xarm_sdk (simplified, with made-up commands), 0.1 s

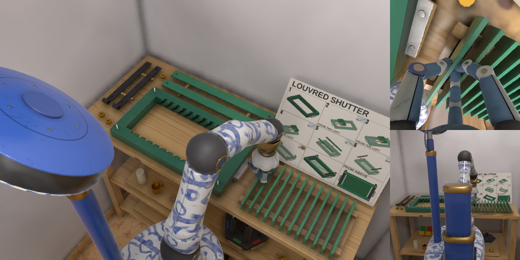R 460 -49 52, 0 0 -100, 3 -100 0, 2, tips 0 -14 146, 4 4 145, -7 5 144. Base. Camera -253 -302 1220, 50 37 -78, 57 -82 -3
arm.set_servo_cartesian([460.5, -48.6, 52.0, 179.9, -0.1, 1.6])
arm.set_gripper_position(13)
arm.move_thumb(0.0, -13.6, 146.0)
arm.move_index(3.6, 4.4, 144.8)
arm.move_middle(-6.6, 4.6, 144.1)
base.move(0.0, 0.0, 0.0)

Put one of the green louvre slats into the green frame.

arm.set_servo_cartesian([460.5, -48.5, 54.7, 179.9, -0.1, 1.6])
arm.set_gripper_position(222)
arm.move_thumb(0.0, 17.7, 124.3)
arm.move_index(-28.4, -16.6, 109.8)
arm.move_middle(25.4, -15.0, 112.7)
base.move(0.1, -0.2, 0.0)
